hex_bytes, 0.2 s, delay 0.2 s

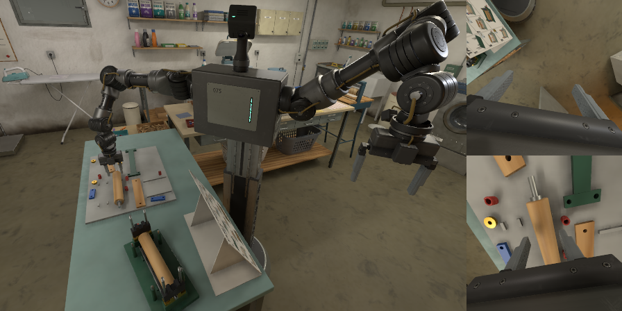R -618 763 1024, 0 100 0, 90 0 44, 54. L 362 311 419, 0 100 0, 94 0 -35, 110. Base. Camera 1668, 2 52 85, 100 -5 0

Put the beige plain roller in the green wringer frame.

75280481A800800800824800800800800800800000800800800
